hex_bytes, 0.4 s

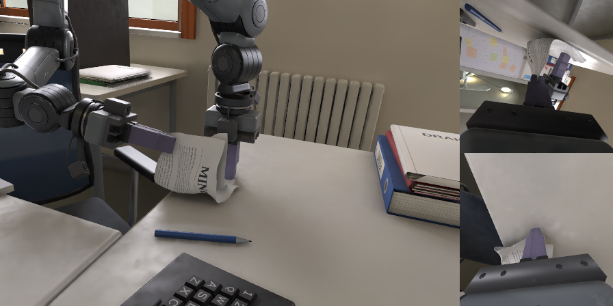R 20 277 616, 1 100 1, 96 -1 -27, 0. L -90 204 552, 98 20 -9, 6 16 99, 2. Base. Camera 291, 3 36 93, 100 -7 0

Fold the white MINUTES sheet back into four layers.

800800800800800800FFF80D800809800800800FFF800800800
